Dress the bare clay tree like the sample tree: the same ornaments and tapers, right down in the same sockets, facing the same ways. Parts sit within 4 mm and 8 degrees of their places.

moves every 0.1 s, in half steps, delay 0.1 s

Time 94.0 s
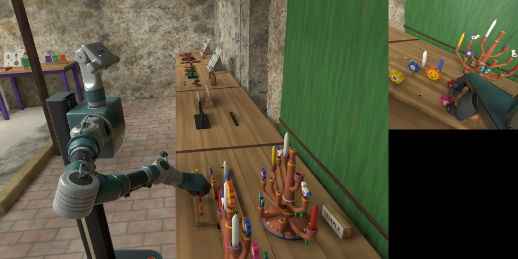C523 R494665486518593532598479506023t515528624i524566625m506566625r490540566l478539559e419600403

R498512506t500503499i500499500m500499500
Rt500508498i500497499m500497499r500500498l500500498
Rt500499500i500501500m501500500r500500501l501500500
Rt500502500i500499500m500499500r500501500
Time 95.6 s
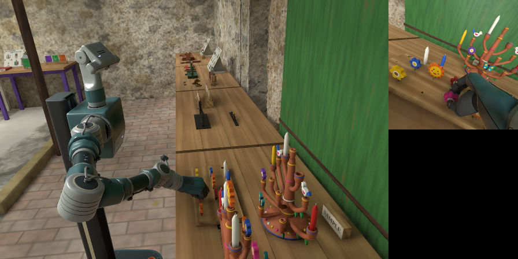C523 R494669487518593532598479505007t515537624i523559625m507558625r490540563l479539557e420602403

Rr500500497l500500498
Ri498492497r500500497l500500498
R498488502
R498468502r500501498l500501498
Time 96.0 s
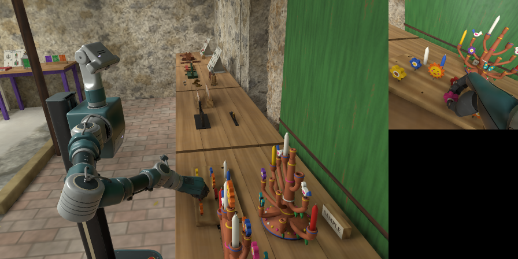C523 R494669487518593532598479506006t515537624i524558626m506558625r490540560l479540554e420602403

R502452502
R508448499
R527446490r500501498l500501498
R549442479
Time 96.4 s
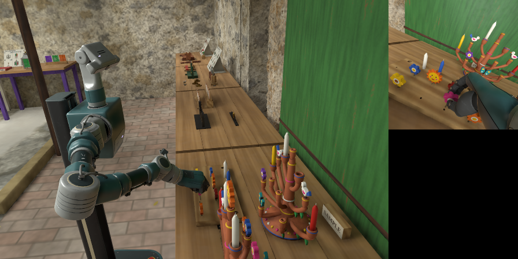C523 R495661486518593532598479506006t515537624i524558625m506557625r490541558l479541553e418600403

R564438472
R570434469498500498500r499502499
R572432469498502498500
R572434469498502498500
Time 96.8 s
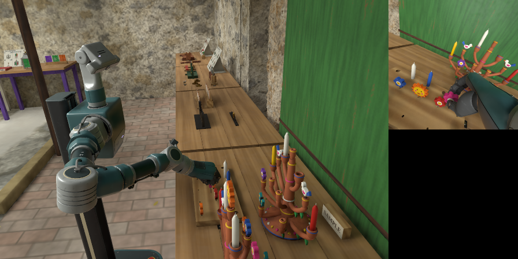C523 R507648481518593531598479506006t515537624i524558625m506557625r490542556l478541551e420595403

R572434469e529466514
R572434467496502498500
R574434469
R576438471
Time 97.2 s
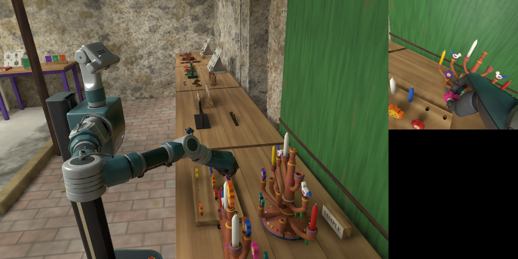C523 R523635473519593530597478505006t515537624i524558625m506557625r490543556l478541551e425588406

R582446475498500498500
R589458484
R593474492498502498500
R594488500
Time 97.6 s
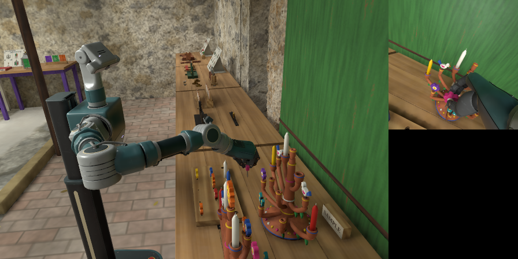C523 R540624468520594529597478505006t515537624i523558625m506557625r490543556l478541551e436584411

R580500505e565494544
R558508506
R532506502
R514504501
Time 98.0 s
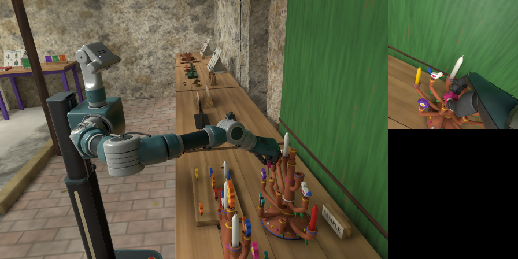C523 R558624468520594528597478505006t515537624i523558625m506557625r490543556l478541551e448582419

hold
hold
R498498504498500500500
hold
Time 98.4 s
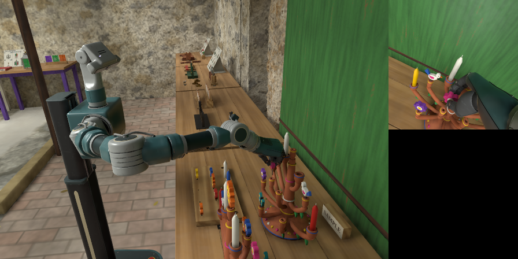C523 R560624468520594528597477505006t515537624i523558625m506557625r490543556l478541551e450583420

hold
R498504504498498502500
R500510504498498504500
R500516504
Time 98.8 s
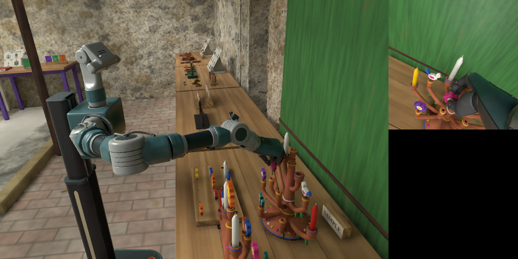C523 R560624468520594527597478505006t515537624i523558625m506557625r490543556l478541551e450583421

R498518504
R496520502500498500500
R496520502
R498512502500500500500
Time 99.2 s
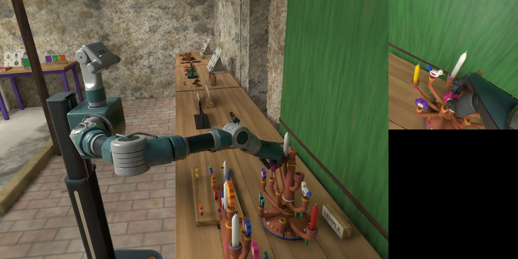C523 R560628468518595527598479507006t515537624i523558625m506557625r490543556l478541551e451584421

hold
hold
hold
R498504504
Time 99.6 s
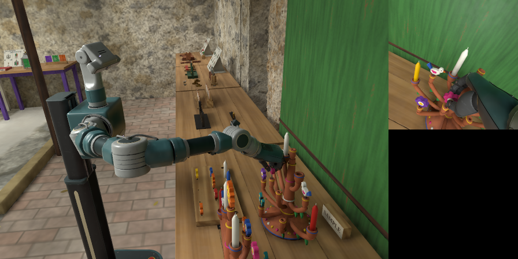C523 R560630468518595527598479506006t515537624i523558625m506557625r490543556l478541551e451585421

R498512502
R498516502
R498514502t501512496i499495498m499494497
Rt500504499i500498499m500498499
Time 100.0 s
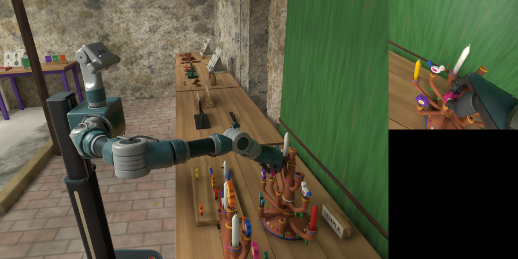C523 R560633468518595527598479507006t515537624i523558625m506557625r490543556l478541551e451586421

R496502504t500499500i500501500m500501500
Rt500499500i500501500m500501500
Rt500498500i500502500m500502500
Rt500498500i500502500m500502500
Rt500496500i500504500m500504500
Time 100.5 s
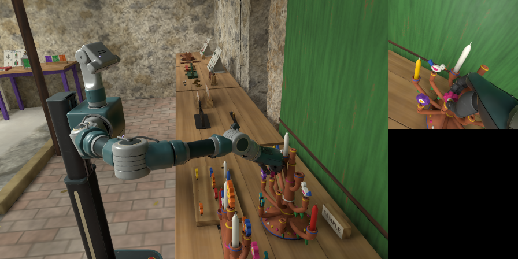C523 R560633468518595527598479506010t515534625i524560625m506559626r490543556l478541551e451586421

Ri500502500r500498502l500499501
Rr500499504l500499503
Rr500497505l500500505
Rr500499506l500500504
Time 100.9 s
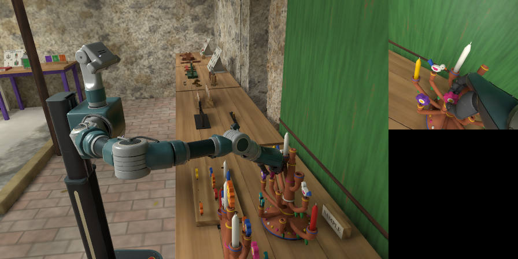C523 R560633468518595527598479506017t515531625i524563625m506563626r490541558l478541552e451586421

hold
Rr500501503l500500502
Rr500500502
Rr500500502
